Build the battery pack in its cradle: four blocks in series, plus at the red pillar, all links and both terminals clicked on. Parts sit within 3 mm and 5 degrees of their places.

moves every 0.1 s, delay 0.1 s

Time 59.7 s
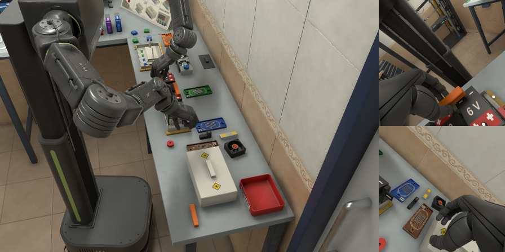C543 R498706466500600501598500522027t512520605i520559606m506559605r492534555l482533550e448627399 L473710544500600500597500524013t513474605i520448606m505448605r492466555l482467549e478630608

R509500426
R509500426499502500500
R509502427
R509504427500502499500e469501493
R509510428e479503496
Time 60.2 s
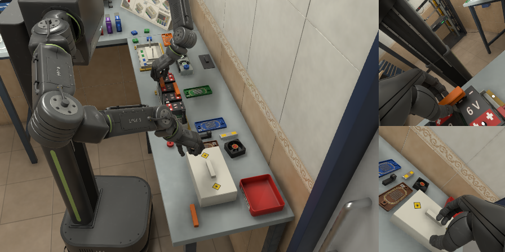C543 R502707434499600500598501520027t512520605i520559606m506559605r492534555l482533550e426625390 L473710544500600500597500524013t513474605i520448606m505448605r492466555l482467549e478630608

R508516430e489504498
R507527436499501499500e502506501
R507536445e513511504
R505540461
R502538477
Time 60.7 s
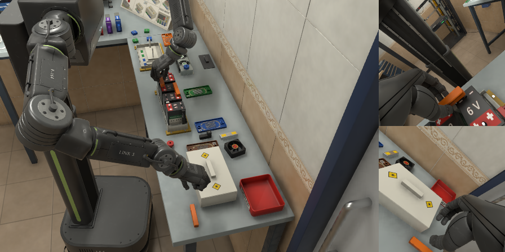C543 R505714410500600501598500519027t512520605i520559606m506559605r492534555l482533550e424627390 L473710544500600500597500524013t513474605i520448606m505448605r492466555l482467549e478630608

R500526490
hold
R499504499
hold
hold
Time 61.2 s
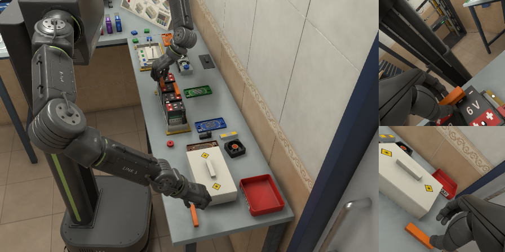C543 R506724404500600500598500518027t512520605i520559606m506559605r492534555l482533550e429630391 L473710544500600500597500524013t513474605i520448606m505448605r492466555l482467549e478630608

hold
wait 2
R499499503 L499500502
R499499504 L499500503
hold
hold
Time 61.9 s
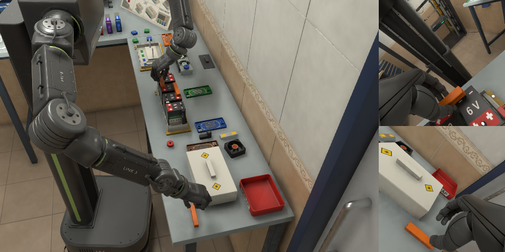C543 R506725404500600500598500518027t512520605i520559606m506559605r492534555l482533550e429630391 L473710544500600500597500524013t513474605i520448606m505448605r492466555l482467549e478630608

hold
hold
L500502502
L501505503500499500500
L500508503
L500508502
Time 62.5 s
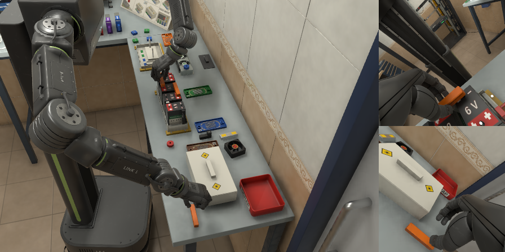C543 R506725404500600500598500518027t512520605i520559606m506559605r492534555l482533550e429630391 L473711545500600500597500524013t513474605i520448606m505448605r492466555l482467549e478630608

L499506501
hold
hold
hold
L499500501
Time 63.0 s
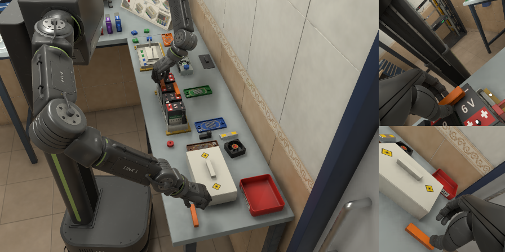C543 R506725404500600500598500518027t512520605i520559606m506559605r492534555l482533550e429630391 L474713545500600500597500524013t513474605i520448606m505448605r492466555l482467549e478632608

hold
Lt500499500i500501500m500501500
L499501501m500501500
L499502501t500501500i500499500m500499500
Lt500501500i500498500m500498500
L499499501t500502500i500497500m500497500
L499492501t500503500i500497500m500497500
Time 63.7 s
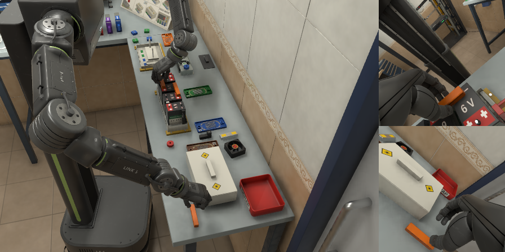C543 R506725404500600500598500518027t512520605i520559606m506559605r492534555l482533550e429630391 L474714545500600500597500525016t513475605i520447606m505447606r492466555l482467549e478632608

L500484501t500504500i500497500m500497500
L500485501r500500501l500500501
L499490501t500501499
hold
hold
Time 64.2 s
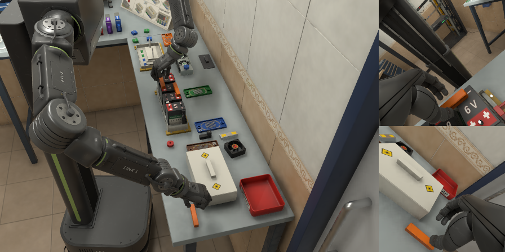C543 R506725404500600500598500518027t512520605i520559606m506559605r492534555l482533550e429630391 L474710545500600500597500525023t513478605i520443606m505443606r492467555l482467550e478630609

hold
hold
L499500501t500495500i500507499m500506499
L499501501
Li500506500m500506500
L499502501t500496500i500504500m500505500
